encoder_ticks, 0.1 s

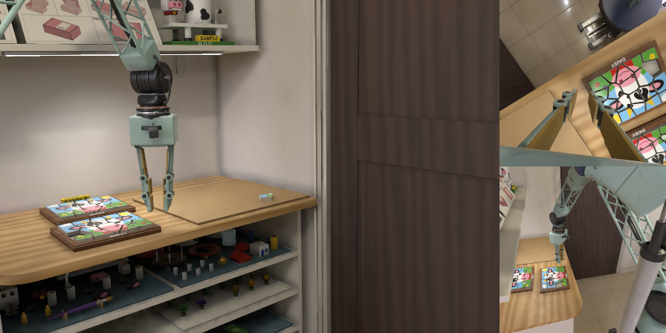R joints -27 37 106 1 37 -24, 687 343 75, -1 0 -100, -78 63 1, 32. Torso joints 7. Base. Camera 8 -885 425, 62 76 -18, 77 -64 -3
1736,2472,3258,2055,2468,1775,32,7,0,0,2048

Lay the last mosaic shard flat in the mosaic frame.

1759,2510,3169,2050,2510,1780,34,7,0,0,2048
